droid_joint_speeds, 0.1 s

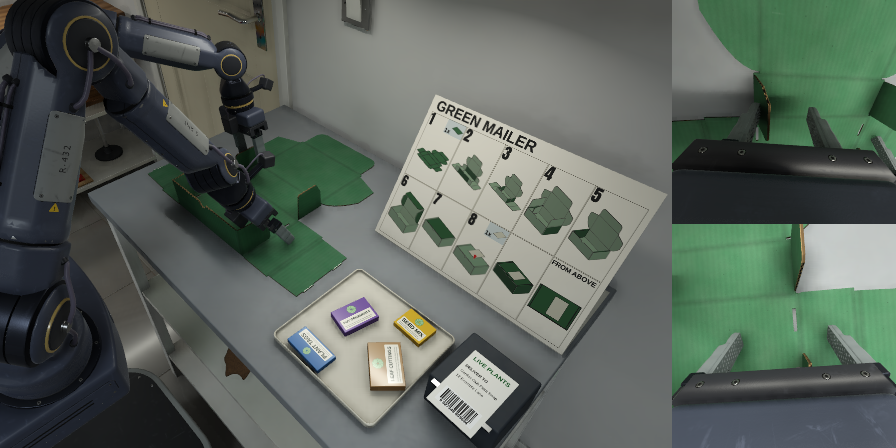R joints -40 50 -35 112 -31 2 46, 517 -111 18, 48 1 -88, 2 -100 0, 110. L joints -5 60 15 61 -25 64 25, 611 60 59, 1 -18 -98, 2 -98 18, 60. Torso joints 472. Base. Camera 89 -736 711, 52 52 -68, 71 -70 1

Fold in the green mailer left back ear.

[0.00, 0.00, 0.00, 0.00, 0.00, 0.00, 0.00, 0.00, -0.23, 0.30, -0.11, -0.21, -0.10, 0.00, 0.20, 0.45, 0.000, 0.000, 0.001, 0.01]
